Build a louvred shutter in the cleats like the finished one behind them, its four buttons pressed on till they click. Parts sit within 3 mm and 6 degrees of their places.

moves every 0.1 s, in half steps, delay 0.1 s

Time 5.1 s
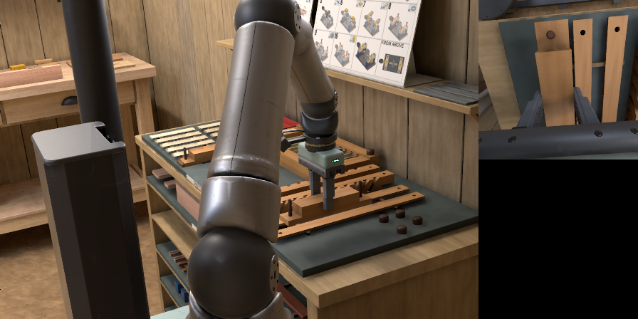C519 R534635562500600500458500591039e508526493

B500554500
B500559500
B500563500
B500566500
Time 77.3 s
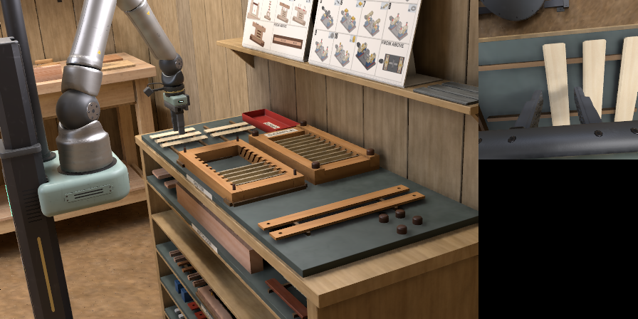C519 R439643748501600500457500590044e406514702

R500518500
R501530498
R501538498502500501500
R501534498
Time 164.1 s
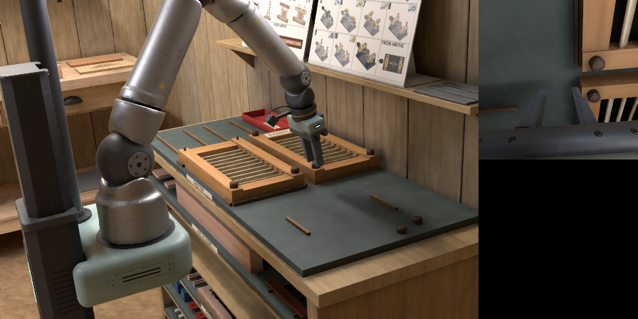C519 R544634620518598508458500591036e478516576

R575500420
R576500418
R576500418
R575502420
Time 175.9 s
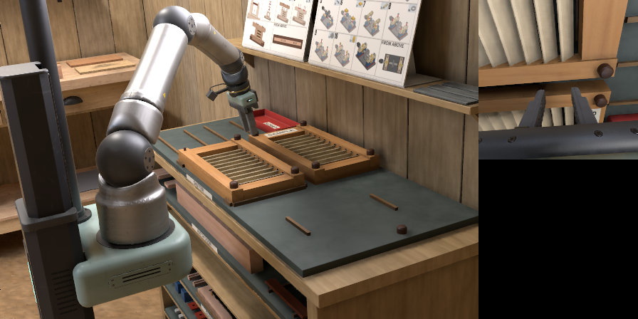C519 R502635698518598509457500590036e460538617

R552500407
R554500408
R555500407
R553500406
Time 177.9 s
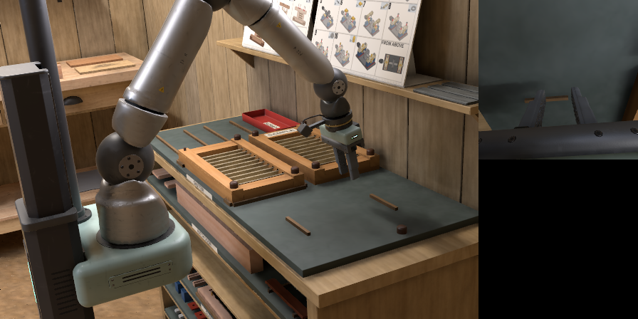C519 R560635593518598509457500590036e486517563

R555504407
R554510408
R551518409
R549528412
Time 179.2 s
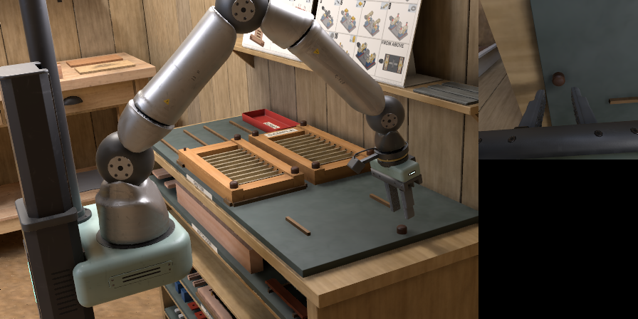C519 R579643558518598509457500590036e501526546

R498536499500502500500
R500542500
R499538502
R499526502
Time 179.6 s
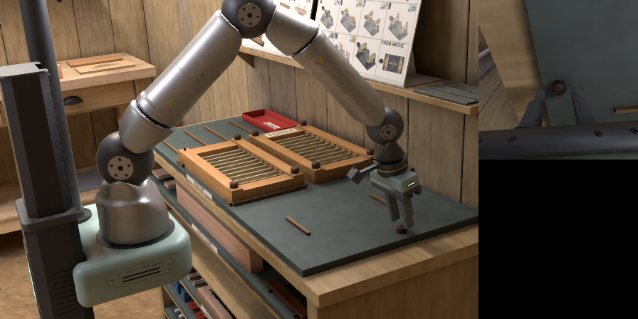C519 R579651558518598508458500591036e505530547

R500512500
hold
hold
hold
R500500500500500500464
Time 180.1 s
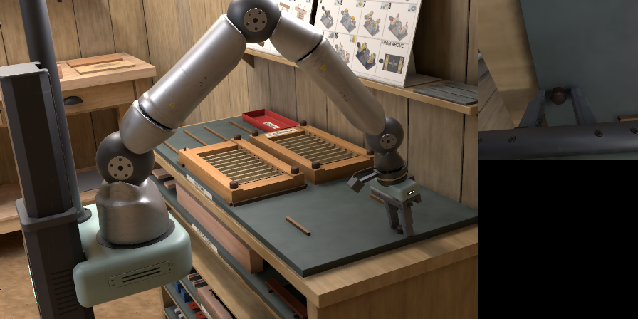C519 R579654558518598508458500591036e506531547

hold
hold
hold
R500492500
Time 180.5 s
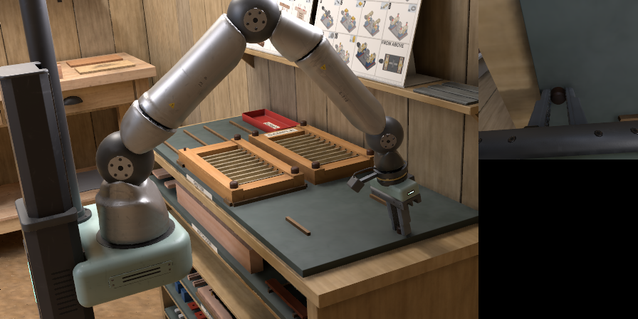C519 R579654558518598508458500591020e506531547

R499476502
R494452506
R485426516
R469422532
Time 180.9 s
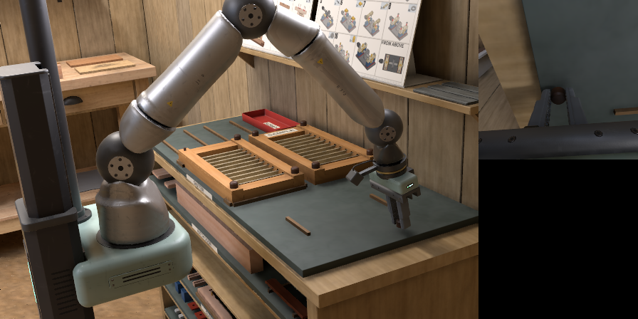C519 R578646559518598509458500591020e500525548

R449440555
R435464569
R429484575
R426496576
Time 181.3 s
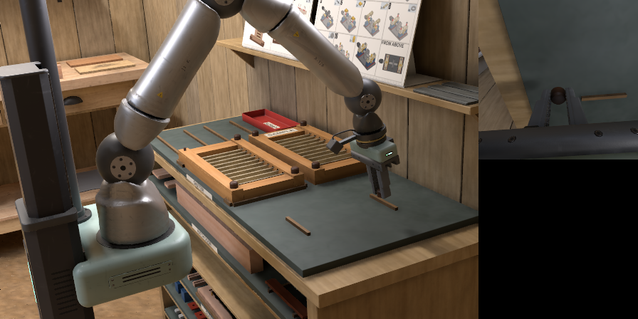C519 R566634572518598508458500591020e488516554

R426500578
R426500578
R426500578
R426500578
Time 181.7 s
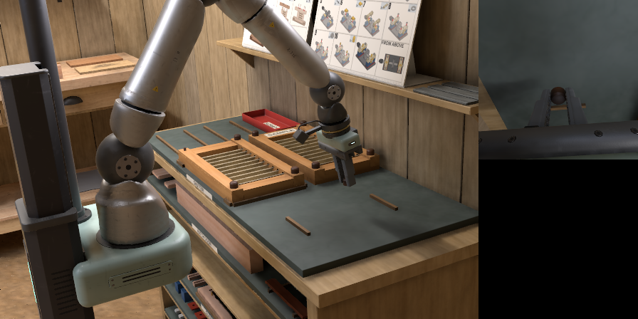C519 R550634590518598508458500591020e478512562

R426500578
R425500577
R426500576
R427500577
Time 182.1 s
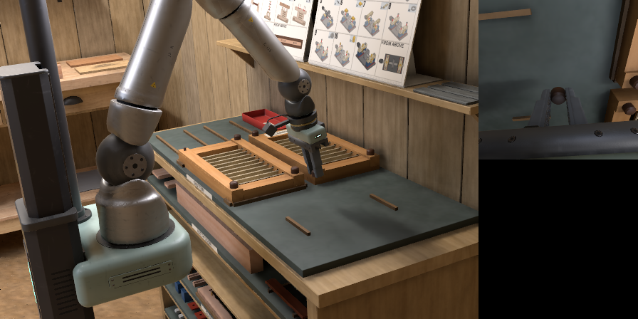C519 R533634607518598508458500591020e470510570

R426500578
R426500578
R426500578
R426500578
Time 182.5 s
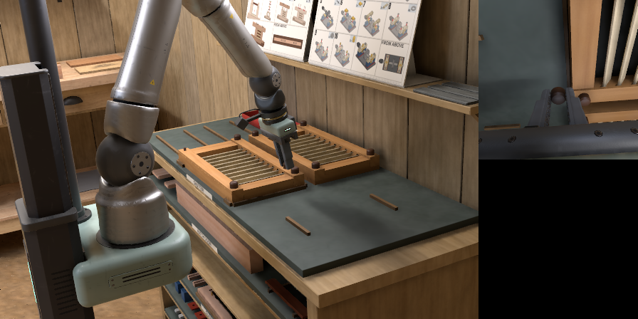C519 R517634625518598508458500591020e462510577

R426500578
R426500578
R426500578
R425500577
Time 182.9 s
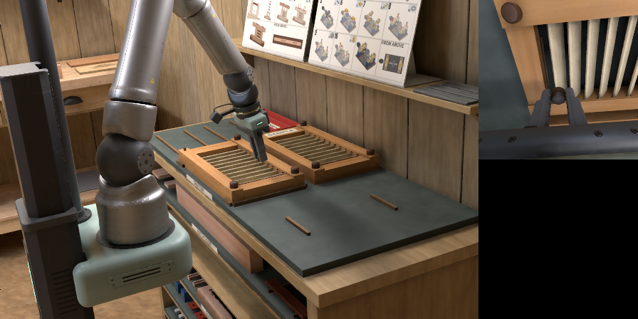C519 R501634643518598508458500591020e456512585

R426500578
R427502577
R427500577
R426500578
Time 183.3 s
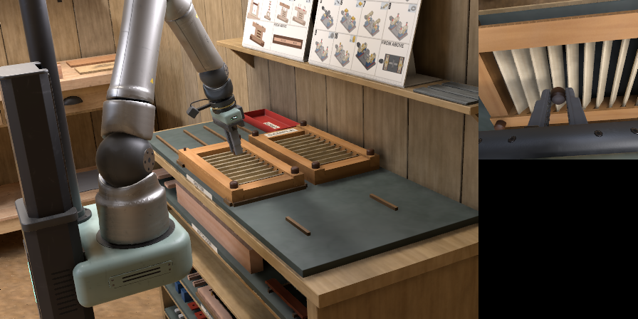C519 R485634660518598508458500591020e450516594

R425500577
R425500577
R426500578
R426500578
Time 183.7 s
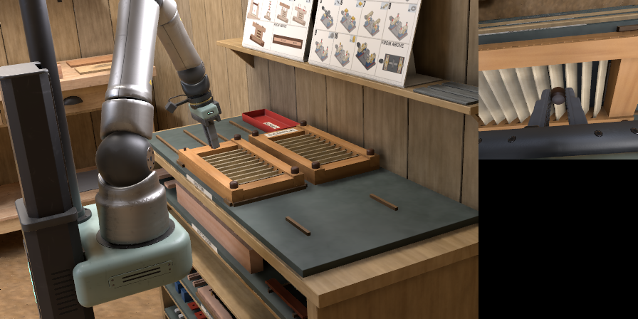C519 R469634678518598508458500591020e443522604

R426500578
R429504575
R432512570
R447520554
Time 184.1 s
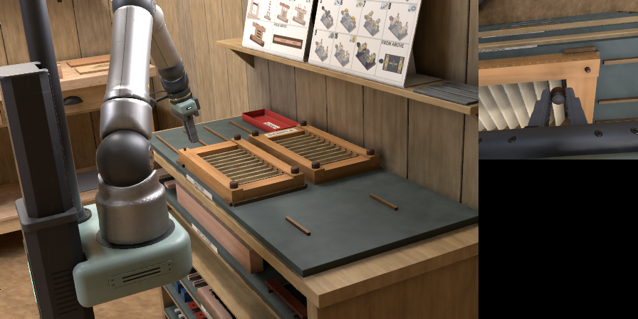C519 R453635695518598508458501591020e437531615

R474530528
R493526510
R499512502
hold
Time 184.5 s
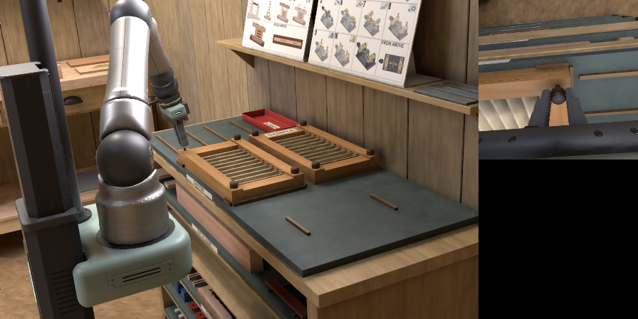C519 R447640701518598508458500591020e435535619

hold
hold
R501502498
R503506499
R503510499
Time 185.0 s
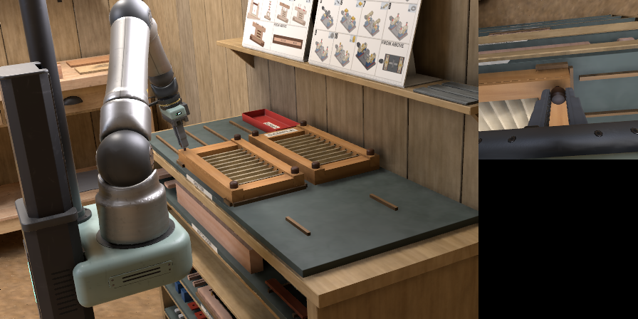C519 R447640700518598508458500591020e435535619

R500512500
R500510500
R500510500
hold
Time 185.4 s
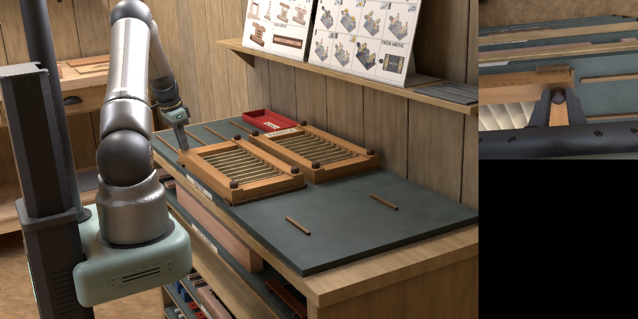C519 R448643700518598508458500591020e435536620

hold
hold
R500500500500500500511
hold
hold
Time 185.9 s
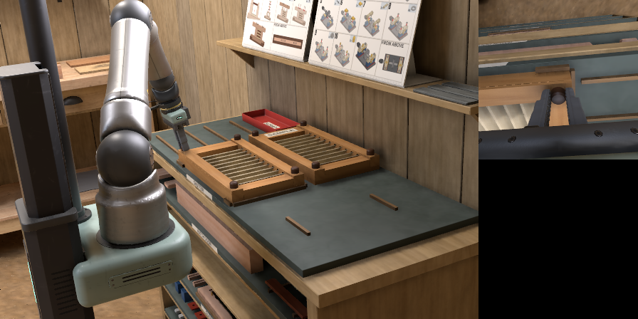C519 R448643700518598508458500591031e435536620

hold
R500496500
R500486500
R503478502
R511478505
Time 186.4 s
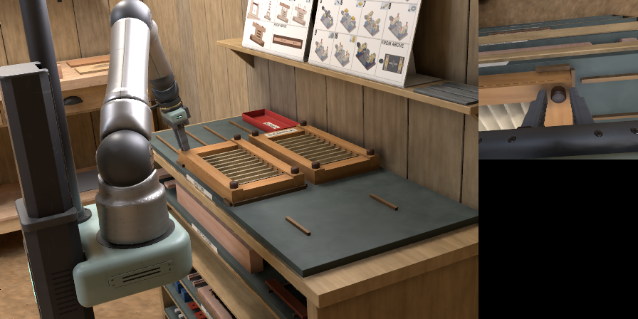C519 R448641700518598508458500591031e435535619

R513486506
R508494503
hold
hold
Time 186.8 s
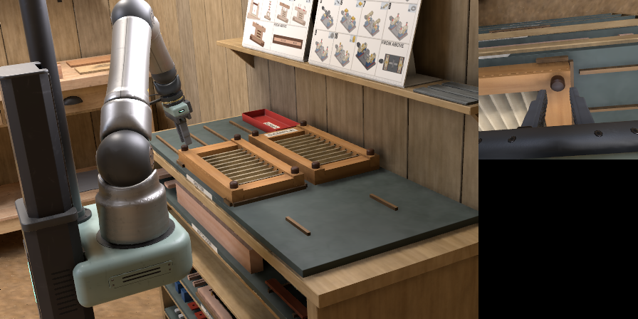C519 R450638701518598508458500591031e436535618

R500500500500500500469
hold
hold
hold
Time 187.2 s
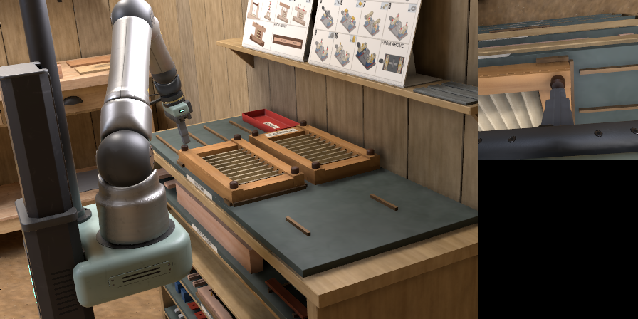C519 R450638701518598508458500591000e436535618

R500504500
R500512500
R500518500
R500520500
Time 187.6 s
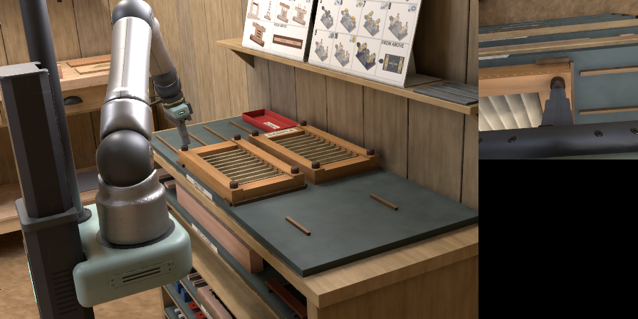C519 R450640701518598509458500591000e436535619

R500524500
hold
R500520500
R500508500
R500496500
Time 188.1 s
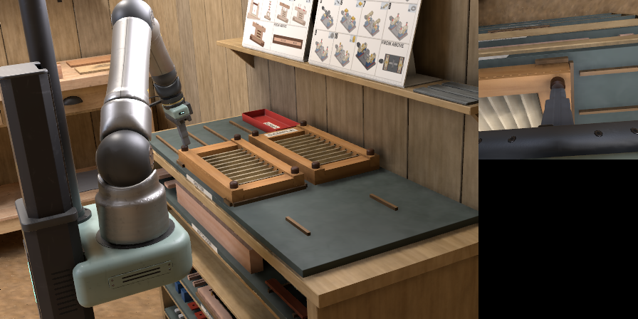C519 R450640701518598509458500591000e436536619

R500482500
R500476500
R500486500
hold
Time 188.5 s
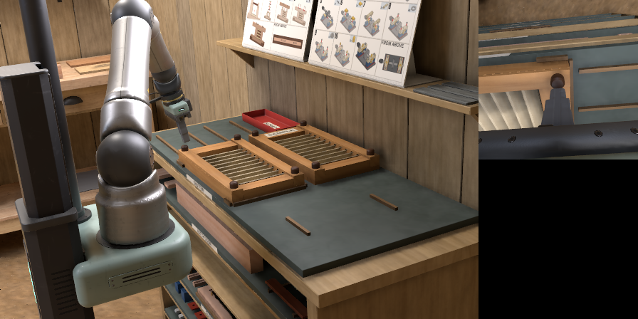C519 R450637701518598508458500591000e436534618

hold
R500486500500500500540
R501472498500500500540
R499450490500500500540
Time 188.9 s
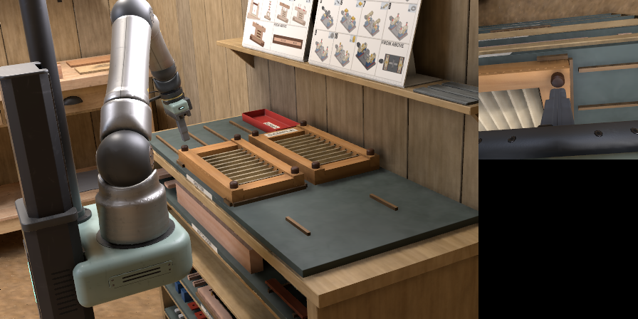C519 R450634701518598508458500591027e436533617

R499434480500500500540
R498428460
R497432443
R495434435
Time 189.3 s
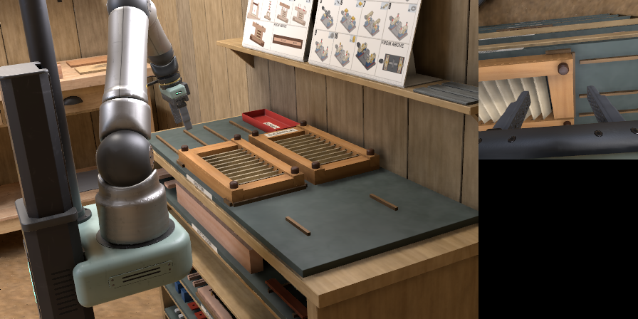C519 R449620695518598509458500591080e436522606

R495436435
R496440437
R497448443
R499462458
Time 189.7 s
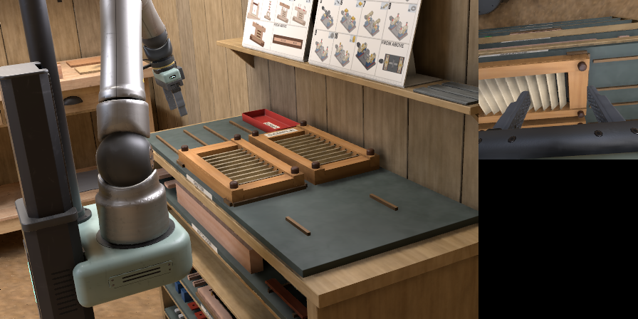C519 R448606681518598509458500591080e436512591

R499476476
R499490490
hold
R500500500
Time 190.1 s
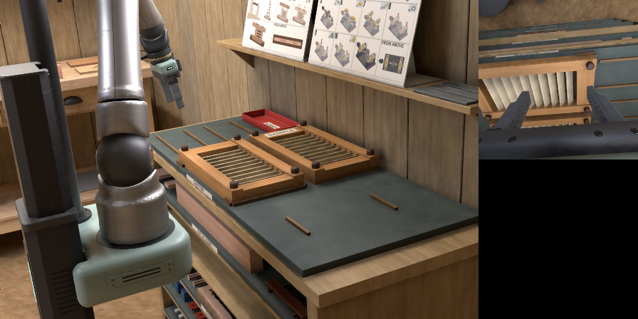C519 R448602676518598508458500591080e436510587

hold
hold
hold
hold
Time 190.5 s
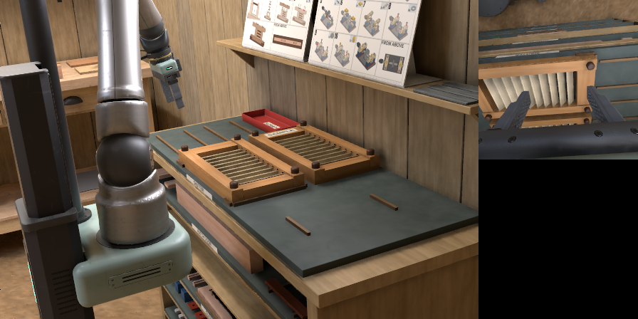C519 R448602676518598508458500591080e436510587

hold
hold
hold
hold
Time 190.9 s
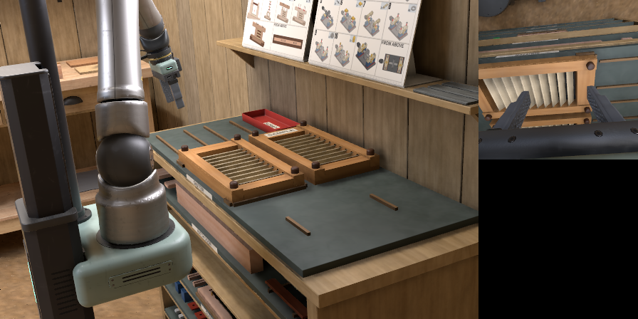C519 R448602676518598508458500591080e436510587

done
